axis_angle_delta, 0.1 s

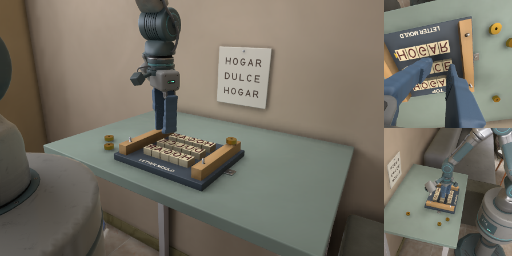R 342 -301 81, 2 0 -100, 96 28 2, 35. Base. Camera -348 -220 311, 92 -22 -32, -22 -97 2

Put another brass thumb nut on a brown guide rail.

position: 2.3 6.5 -0.1; rotation: 0.06 0.00 1.00 29.1
base: 0.0 0.0 0.0
